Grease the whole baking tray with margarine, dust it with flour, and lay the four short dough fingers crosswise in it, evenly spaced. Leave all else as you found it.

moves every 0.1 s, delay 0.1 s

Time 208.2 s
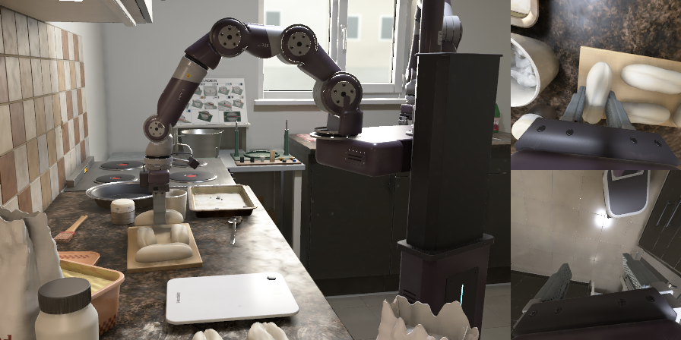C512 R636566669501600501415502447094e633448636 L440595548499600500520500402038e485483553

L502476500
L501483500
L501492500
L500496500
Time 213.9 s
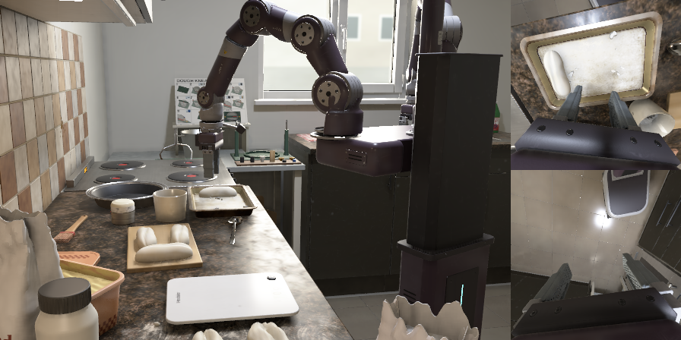C512 R636567670501600501415501447094e633448636 L467583609500600501474501403050e502469588

L494500450499518501500
L494500450499518501500
L495500448499519500500
L495501447499519500500
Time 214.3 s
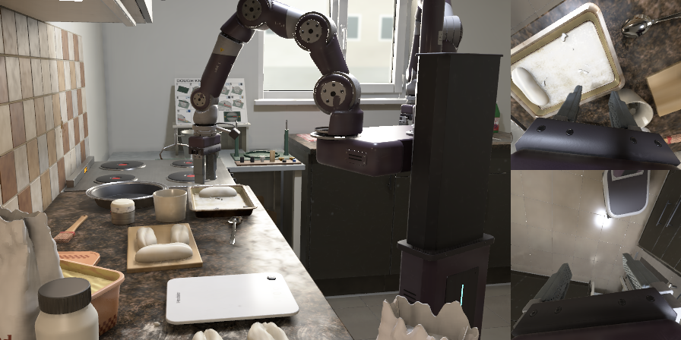C512 R636567670501600501415501447094e633448636 L464583589500600501450501414050e500467577

L495501450499518500500
L495501455498518500500
L495502457498518501500
L495503456499518501500
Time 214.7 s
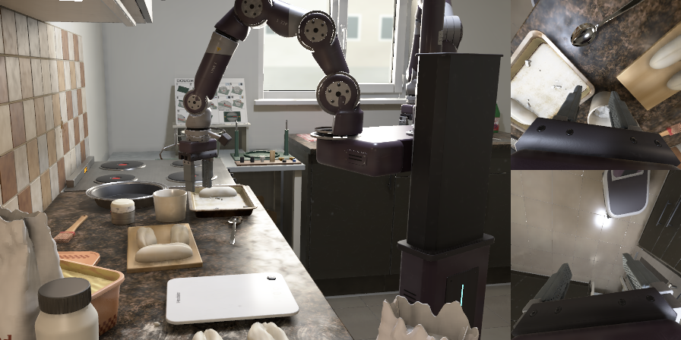C512 R636567670501600501415501447094e633448636 L461584569500600501428501430050e498467565

L495502456499518500500
L495502455498519500500
L495503454498519500500
L495503453499518500500
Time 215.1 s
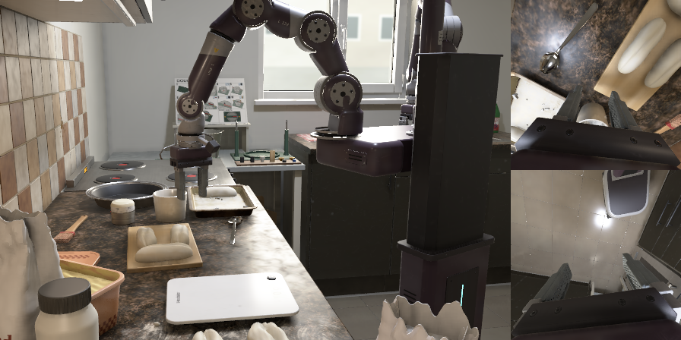C512 R636567669501600501415501447094e633448636 L459585551500600501412501452050e496469555

L495503455499517501500
L496503457499517501500
L497503463499515500500
L497502469499512500500
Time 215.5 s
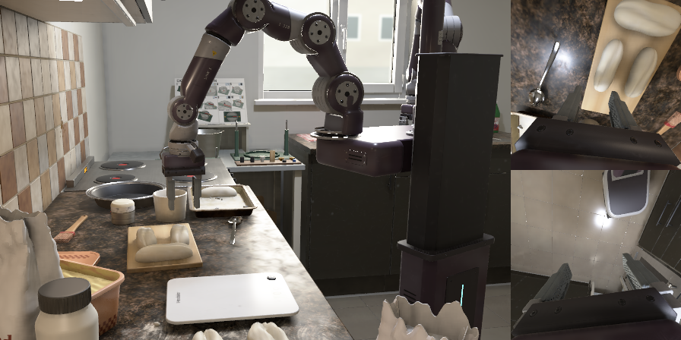C512 R636566669501600501415501447094e633448636 L457587533500600501403500474050e495472544

L498501478499509500500
L499501486499506501500
L500500493
hold
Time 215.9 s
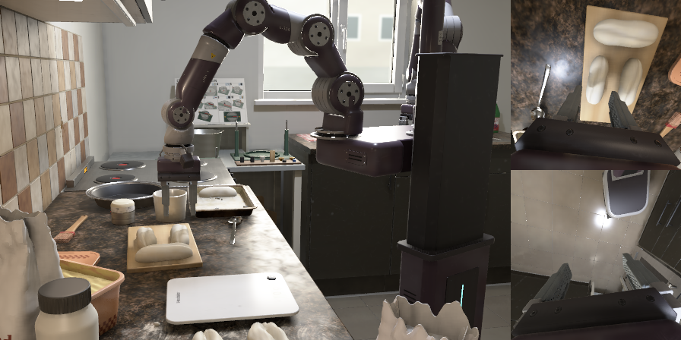C512 R636566669501600501415501447094e633448636 L456588526500600501401500484050e495474540

L501499500499500500500
hold
hold
L501511499
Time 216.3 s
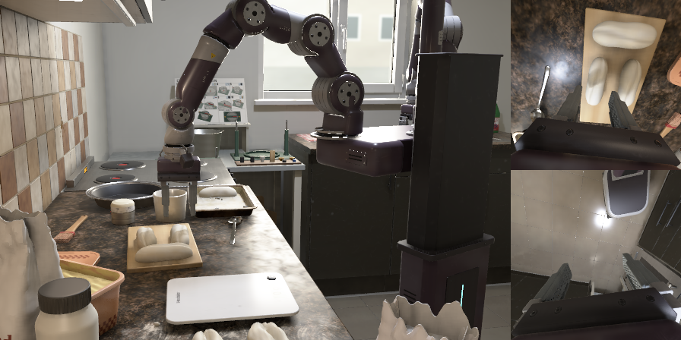C512 R636566669501600501415501447094e633448636 L456588526500600500401500484050e495474541

L502523499
L502528499
L501526500
L500521500
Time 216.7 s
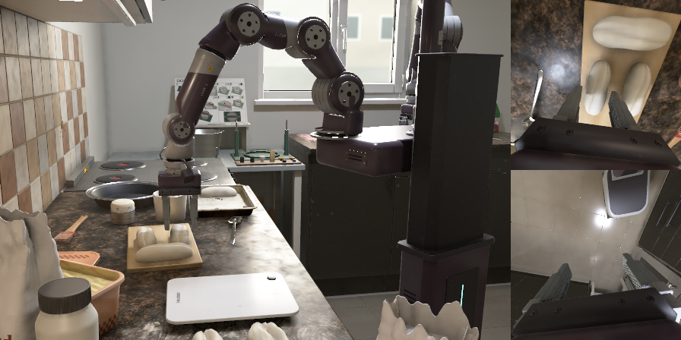C512 R636566669501600501415501447094e633448636 L456599526500600500401500484050e491482539

L501515501
L501508500
hold
hold
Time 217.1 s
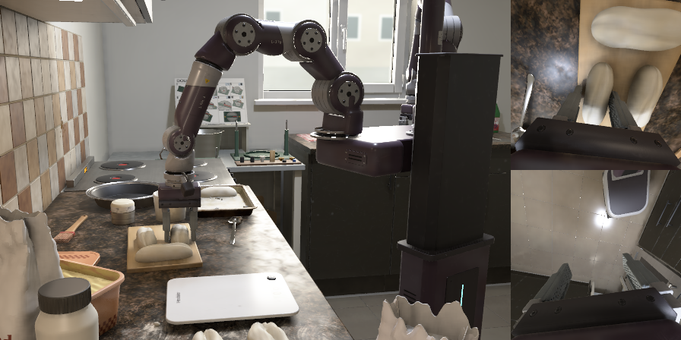C512 R636566669501600501415501447094e633448636 L456603526500600500401500484050e489485538

L501498501500500500497
L501499501500500500496
hold
L501499500500500500497
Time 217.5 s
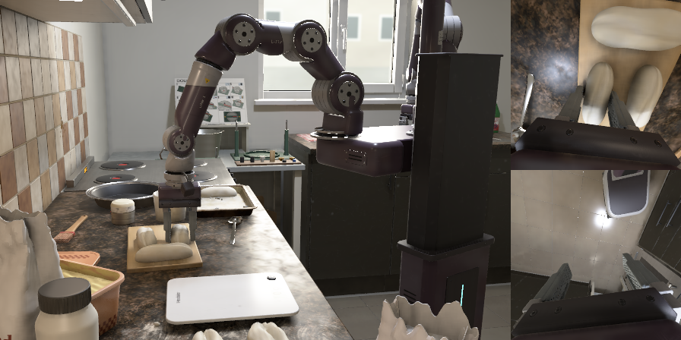C512 R636566669501600501415501447094e633448636 L456603526500600500401500484046e489485538

hold
L501499500500500500497
hold
L502499500500500500497
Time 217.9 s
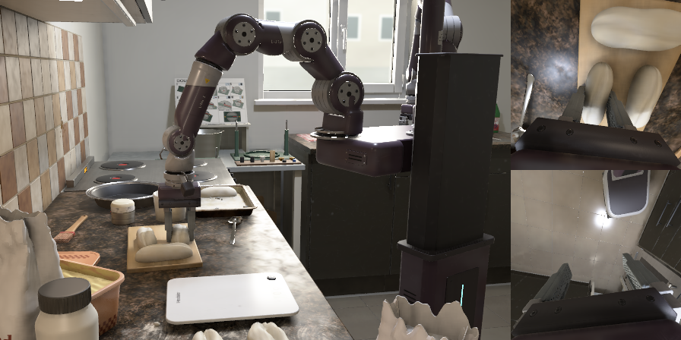C512 R636566669501600501415501447094e633448636 L456603526500600500401500484040e489485538

hold
hold
L501497501
L501487501
